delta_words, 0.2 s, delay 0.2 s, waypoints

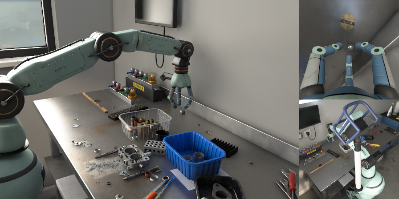R 142 443 1179, 1 100 1, 86 -1 51, 36, tips 0 -26 146, 22 13 147, -22 13 147. Base. Camera 488, 0 34 94, 100 -1 0

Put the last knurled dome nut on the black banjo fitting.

R right 8 down 26 near 2 tipaway 0t500500500i501500500m499501500 B500500500
